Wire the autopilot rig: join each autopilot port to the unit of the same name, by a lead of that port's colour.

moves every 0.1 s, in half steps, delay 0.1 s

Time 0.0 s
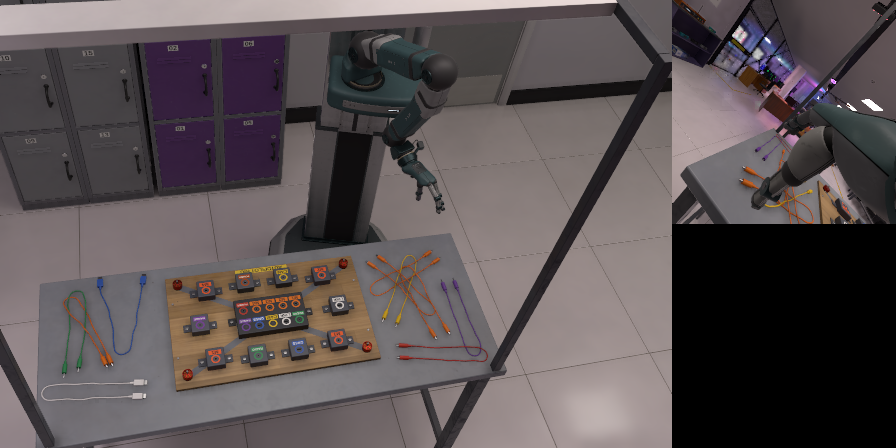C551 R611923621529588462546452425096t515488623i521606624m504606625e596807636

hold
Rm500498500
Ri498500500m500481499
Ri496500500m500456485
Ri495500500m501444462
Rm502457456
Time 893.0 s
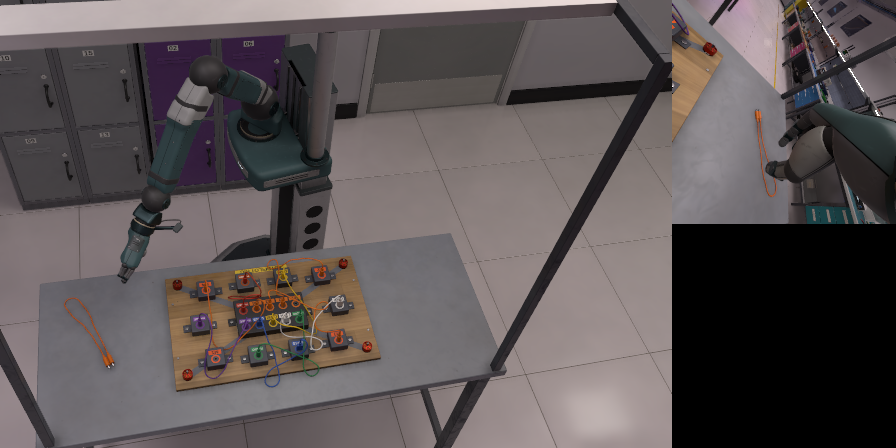C551 R394924533470595496479489403017t515524625i515569625m506543574e443810615

R502496504
hold
hold
hold
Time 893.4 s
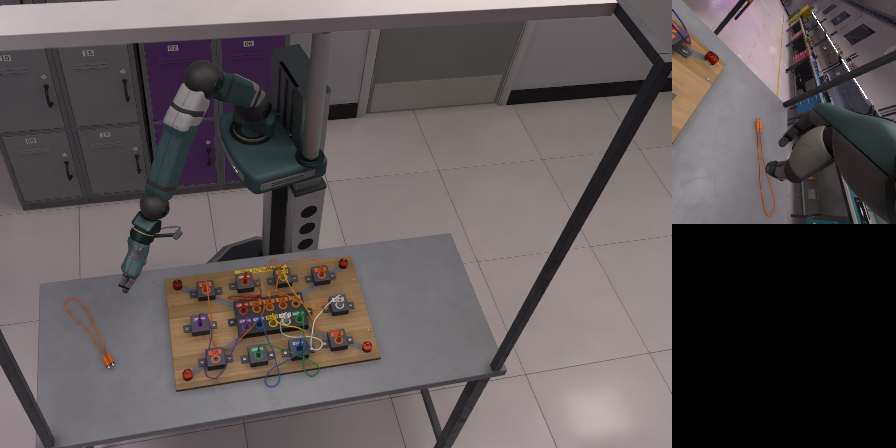C551 R396924528470595495483489402017t515524625i515569625m506543574e441810611

hold
hold
R499502495498504496500
R495508488497508494500
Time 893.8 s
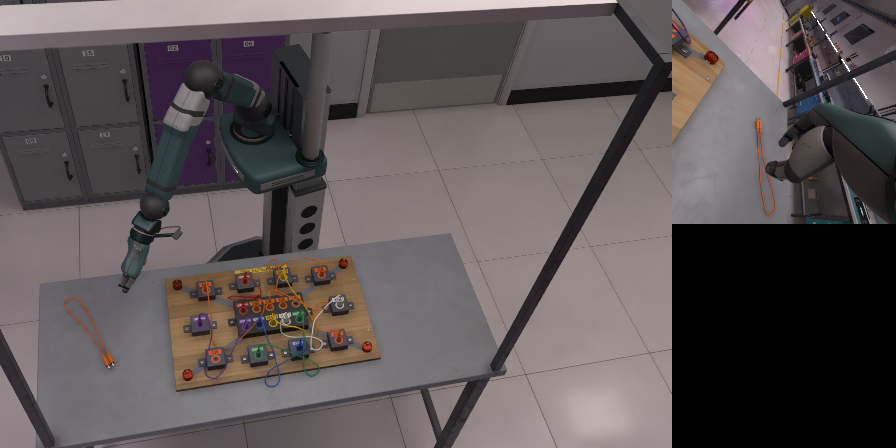C551 R396924528470595495483489402017t515524625i515569625m506543574e441810611

R491514476494514487500
R489520468491522481500
R486522461488526477500
R487524460488526477500
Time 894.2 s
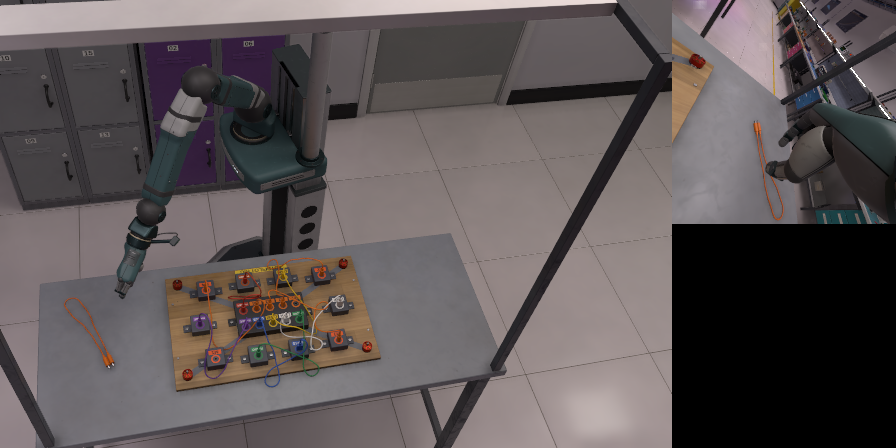C551 R395927523478597493472487405017t515524625i515569625m506543574e439814608

R487524460488526477500
R487526460489526475500
R486524461488528477500
R486526461488528477500
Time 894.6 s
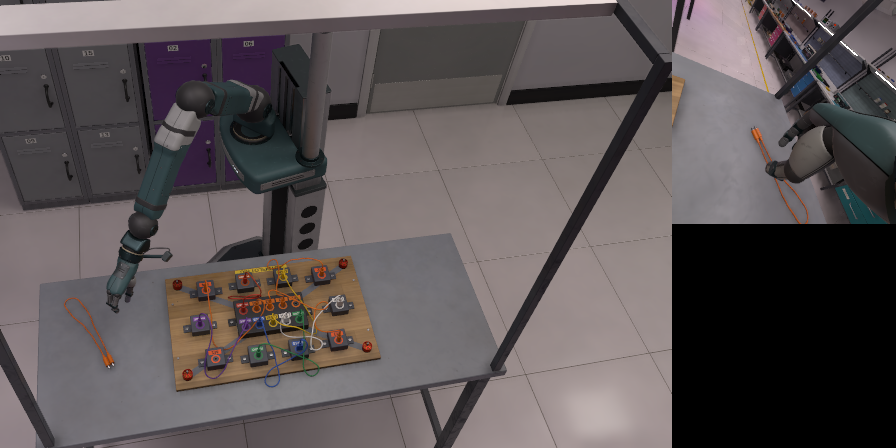C551 R392932514494599488452487413017t515524625i515569625m506543574e436821602

R486526461488526477500
R487526460488526477500
R487526460488526477500
R486526461488528477500
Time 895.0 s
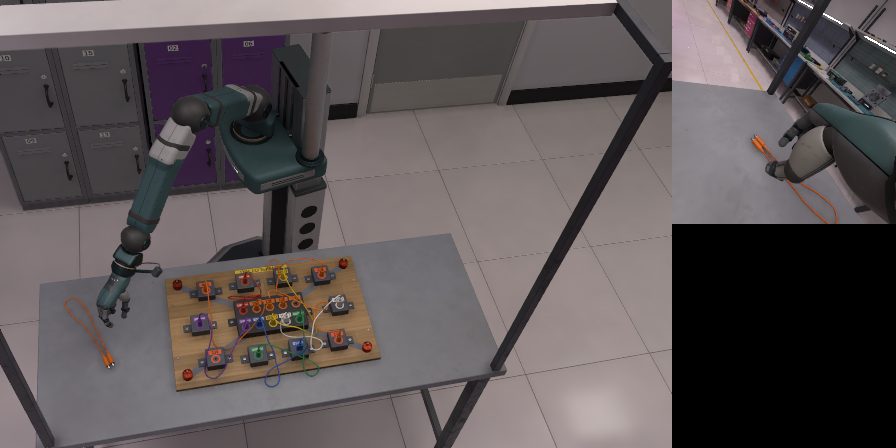C551 R390937506508598480434490425017t515524625i515569625m506543574e433830597

R487530462488528477500
R486538464490526478500
R490554473491520483500
R494564483493512491500
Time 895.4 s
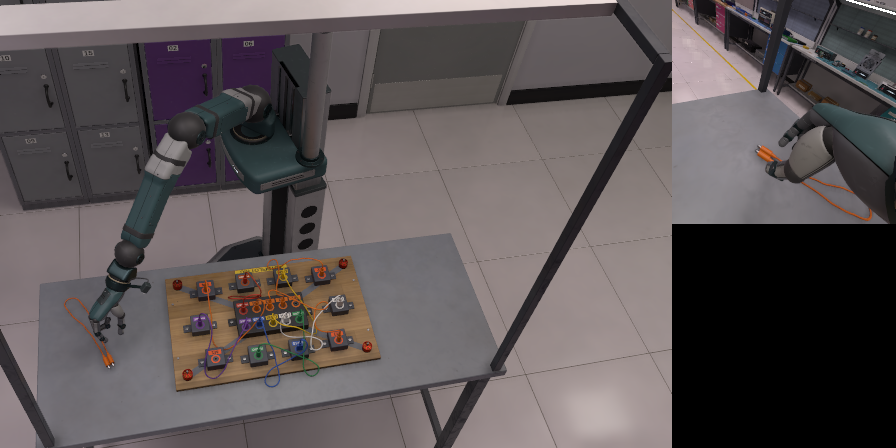C551 R388944497520593470420498440017t515524625i515569625m506543574e431841593

R497556494
R498536499498502499500
R499516502
hold
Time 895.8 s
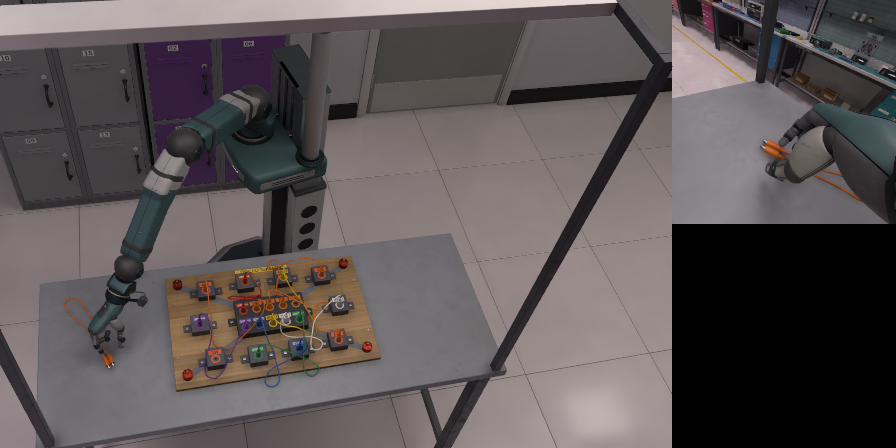C551 R387955495522591466416500445017t515524625i515569625m506543574e429851590

hold
hold
hold
R499500502
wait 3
R499508490t500503500i500498500
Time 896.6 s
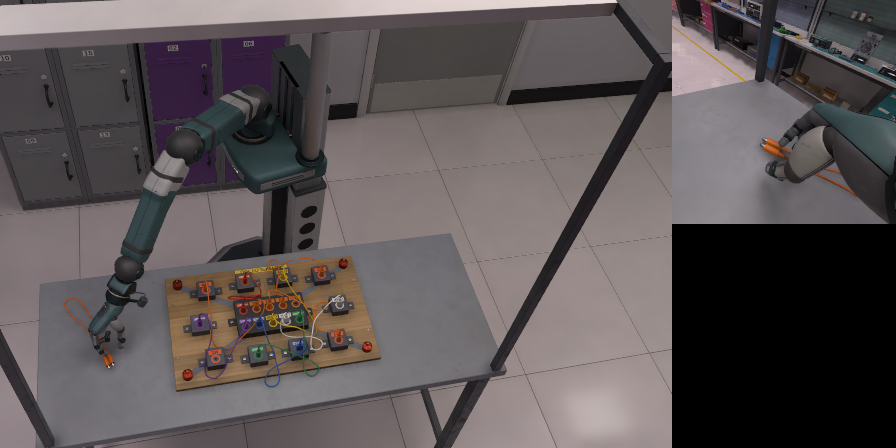C551 R387955495522591466416500445017t515524625i515569625m506543574e429851590

R498516483500498500500t500507499i500494499m500500499
R499518486t500502500i500499500m501500500
R499514495t500506499i500495499m500500499
R497510498t501508498i501493498m500500497
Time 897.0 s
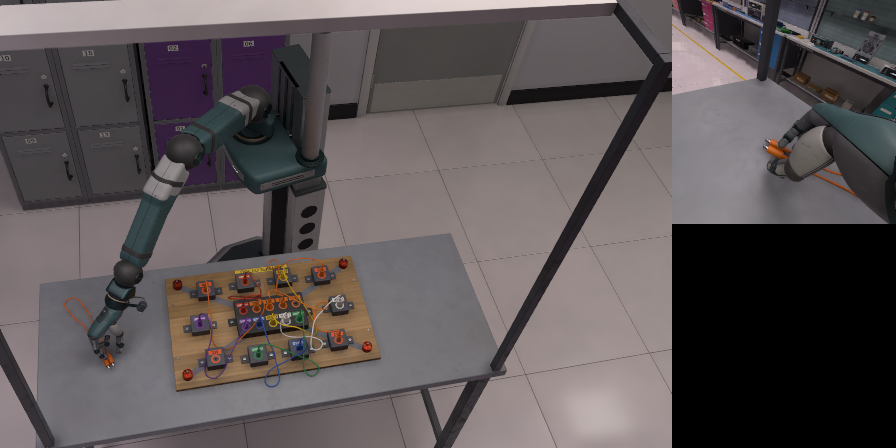C551 R387958492522591466417500445010t515529624i516564625m506543573e429855589

R495508497t501511497i501490497
R493508496t501509498m500500497
R493508496t499500500i500500501m500500497
R495506497t499498501m500500497
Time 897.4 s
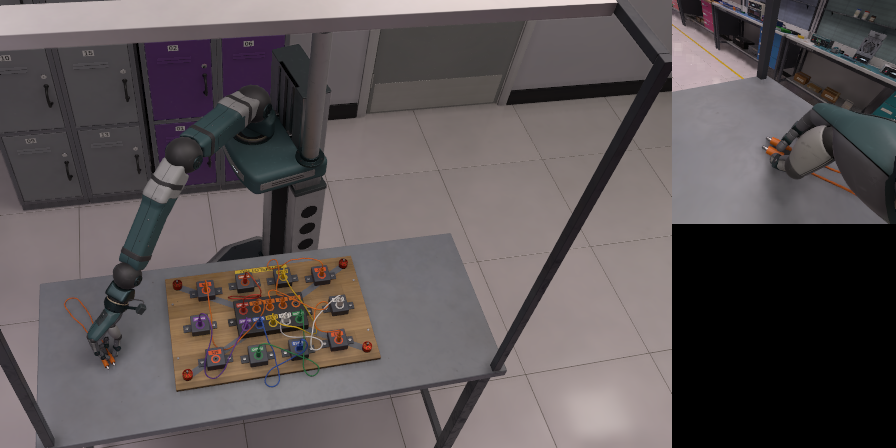C551 R386960492522591466417500445000t516538622i517556622m506543570e429858588

R497508501i499502501
R498508499t499501500i499500500m500501499
Ri500499500
hold
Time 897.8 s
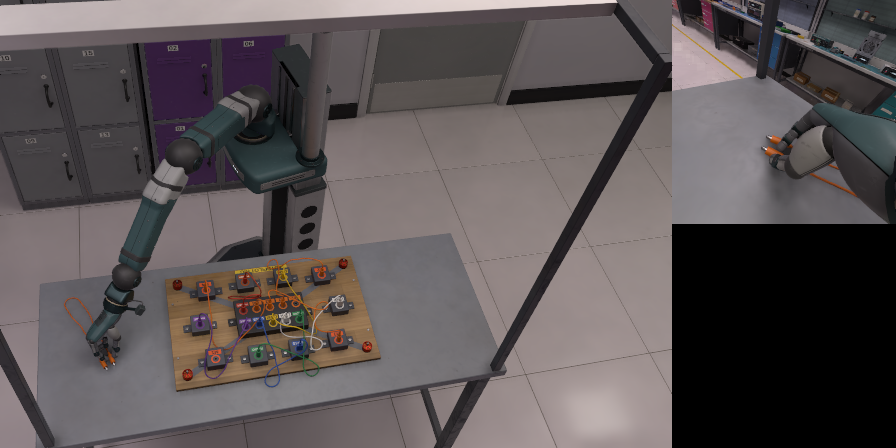C551 R385960491522591466417500445000t517535623i516558624m506543568e429859588

R497506501500500500500
hold
hold
hold
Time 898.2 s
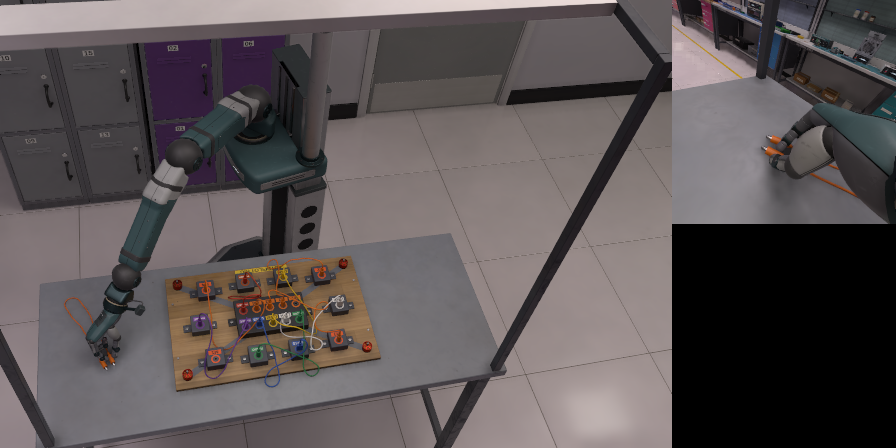C551 R385960491522591466417499445000t517535623i516557624m506544567e428859588

R500488500
R505472499
R526470487500496500500t500503500i500498500
R551478481500492500500
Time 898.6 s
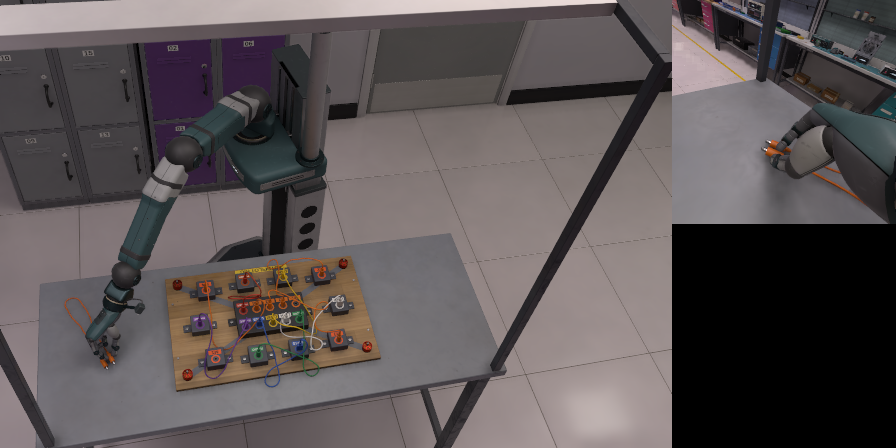C551 R386957491522591466417500445000t516536623i516558624m506544567e429856589

R564488475500490500500i500497499
R566498474500490500500t500503500i500496499
R557510478500490500500t501503499
R542518483500494500500
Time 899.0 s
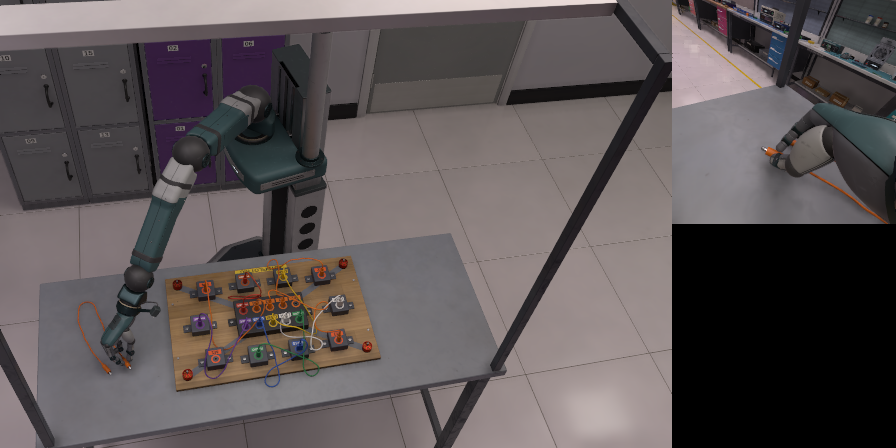C551 R399955486525591468421500439000t516537624i516557624m506544567e434854587

R524526491t501504499i501496499
R509526496500498500500
R503516499
R502506501
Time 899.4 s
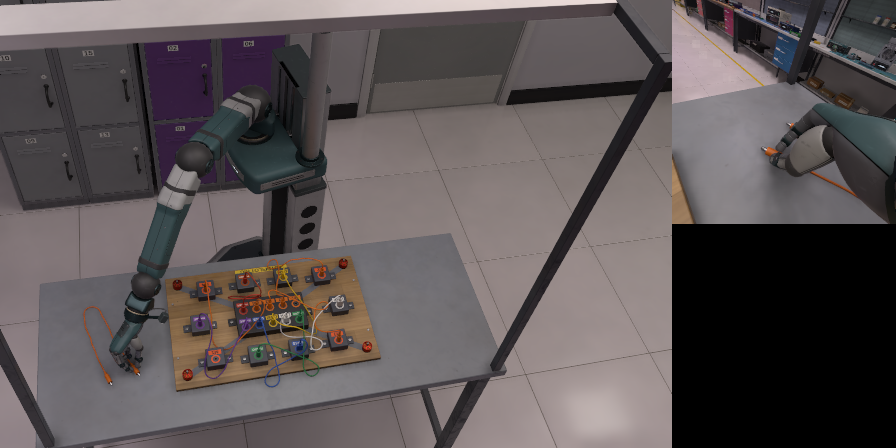C551 R403960484525591468423500437000t516537624i517556624m506544567e436858585

hold
hold
R498506499491512492500
R494506499481522484500
R492506498475526483500
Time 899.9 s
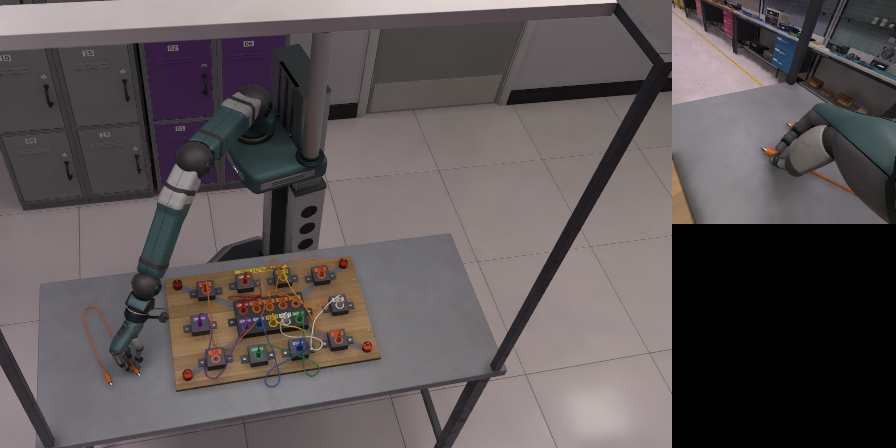C551 R403960484526590465421499439000t517537624i517556624m506544567e436858585

R492508498472524484500
R492508498472522484500
R493508500471522483500
R493510500468520484500
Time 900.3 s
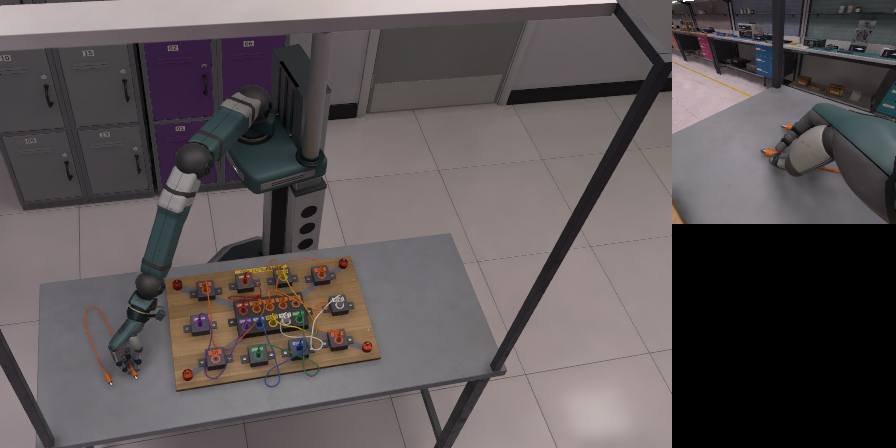C551 R402960483528578445411499454000t517537624i517556624m506544567e436859585

R493512500467518485500
R494514499466516487500
R496516500464514486500
R496516500463512488500t499505499i500496499
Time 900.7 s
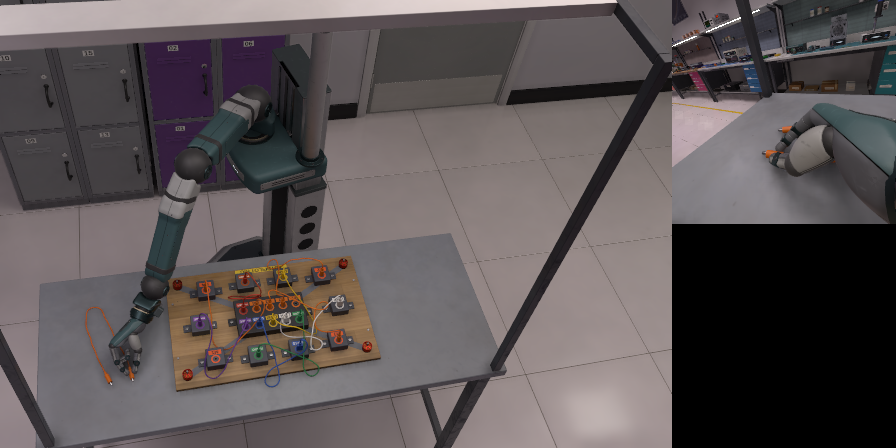C551 R401960482527560425406500466000t517537624i517556624m506544567e435864584

R496516500465510489500t499506498i500495498m500500499
R497514501479506492500t499507498i501494498
Rt498508497i501492497m500500498
R500508500498500499500
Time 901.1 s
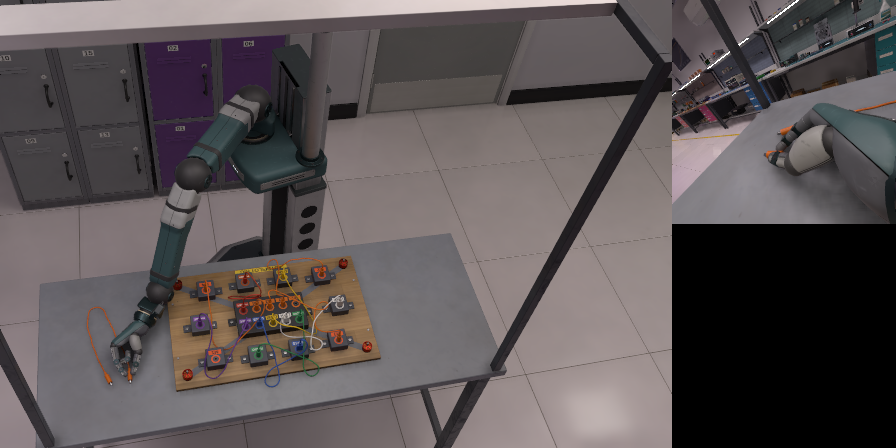C551 R400961481525540412404500472000t519537624i516557625m506544567e435872584

Rt497509497i501491497m500500497
hold
Rt497506498i501493498
Rt499502499i500498499m500500501
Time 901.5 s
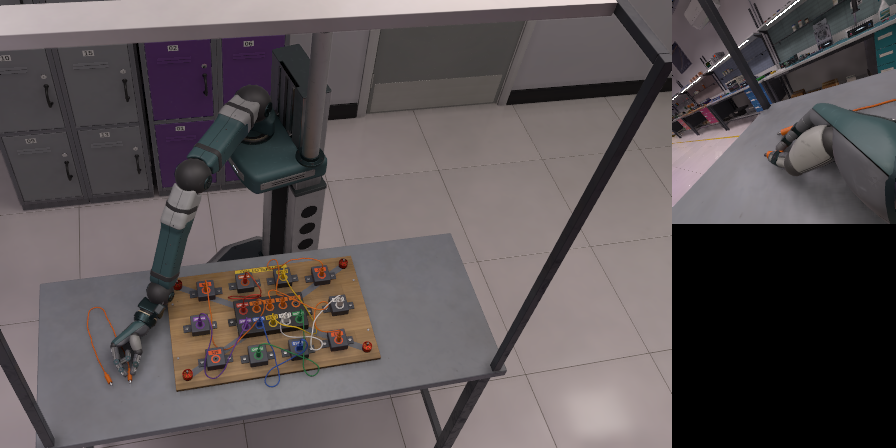C551 R400961481525539411404499472000t519538623i516557625m506544564e435873584

Rt500499500i500501500m500500502
Rt500497500i500503500
hold
hold
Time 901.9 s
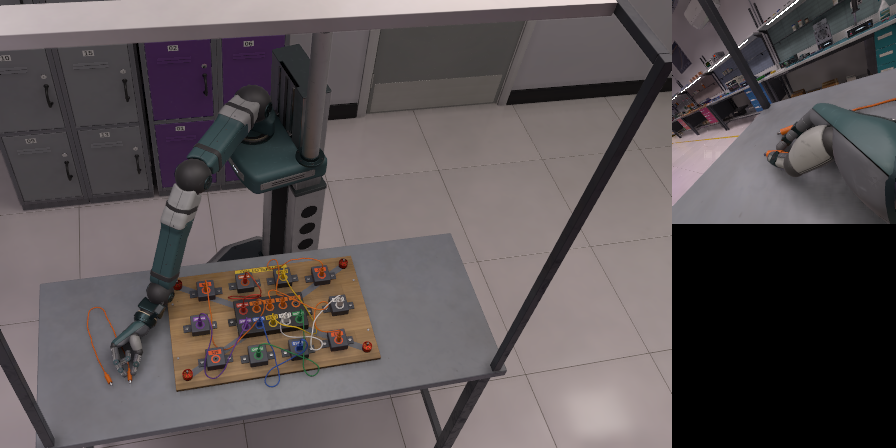C551 R400961481525539411404500472000t520536623i516559625m506544566e435873584

R497504501
hold
Ri499501500
Rt498500500
hold
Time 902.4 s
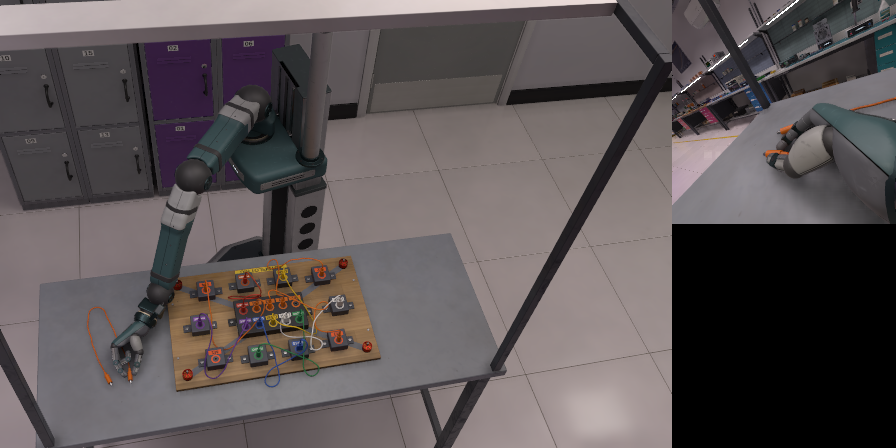C551 R400962481525539411404500472002t520534623i516559624m506544566e435873584

Rt494497501i499499501m500499509
Rt495497501
Ri500498501
Ri500496500
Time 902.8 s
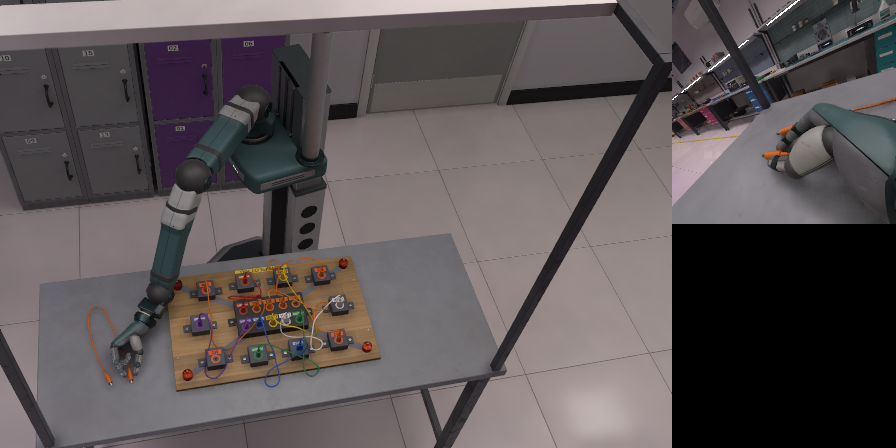C551 R400961481525539411404499472003t517532624i516558625m507543573e435873584

Ri501496500
Rt499505499i501496499
Rt499510497i501492497m500500497
Rt500514496i502489495
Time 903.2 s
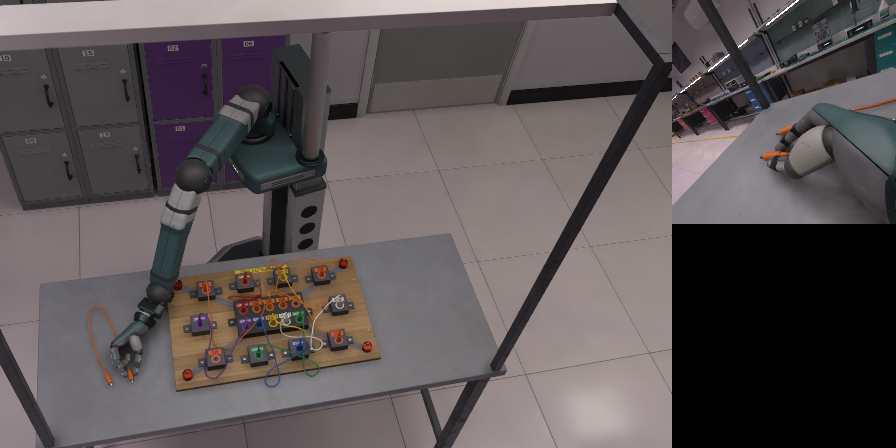C551 R400962481525539411404500472003t517532624i517556626m506543574e435873584

Rm500500497
Rm500500497
Rm500500497
Rm500500497
